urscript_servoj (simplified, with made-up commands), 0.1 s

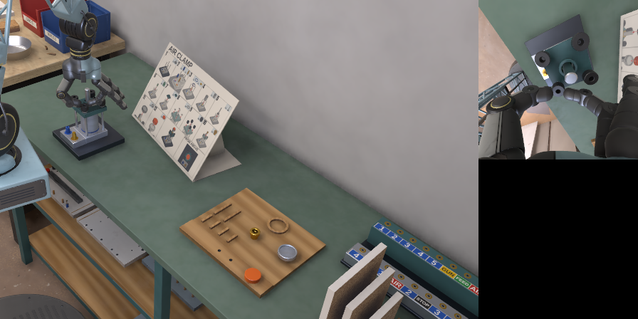R joints -37 14 -1 137 3 30 50, 403 278 163, -1 0 -100, 96 -28 -1, 17, tips 0 -21 157, 30 119 162, 0 19 160, -30 119 162. Torso joints 567. Camera -98 -1224 1187, 48 63 -61, 84 -54 10
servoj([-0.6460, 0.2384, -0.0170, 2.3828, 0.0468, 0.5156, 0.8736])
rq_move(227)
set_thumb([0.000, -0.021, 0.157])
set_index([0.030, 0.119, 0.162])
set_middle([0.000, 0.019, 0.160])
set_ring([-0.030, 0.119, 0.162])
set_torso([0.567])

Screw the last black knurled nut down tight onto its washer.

servoj([-0.7526, 0.2369, -0.1347, 2.3901, 0.1118, 0.5044, 1.2281])
rq_move(252)
set_thumb([0.000, -0.018, 0.156])
set_index([0.030, 0.115, 0.165])
set_middle([0.000, 0.012, 0.157])
set_ring([-0.030, 0.115, 0.165])
